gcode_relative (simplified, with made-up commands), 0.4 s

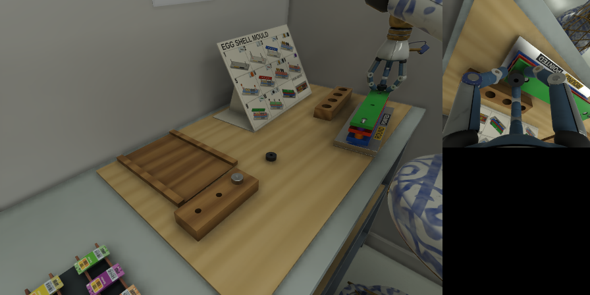R 389 -412 109, 0 0 -100, -19 98 0, 34, tips 0 -25 146, 21 12 147, -22 12 146. Base. Camera 203 545 425, 60 -58 -55, -72 -69 -5

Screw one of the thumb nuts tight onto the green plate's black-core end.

G91 G1 X0.2 Y0.2 Z-0.3 A0.0 B0.0 C16.5 S36.5
M100 (thumb) 0.0 -1.2 0.0
M100 (index) 0.9 0.6 0.0
M100 (middle) -0.7 1.0 0.1
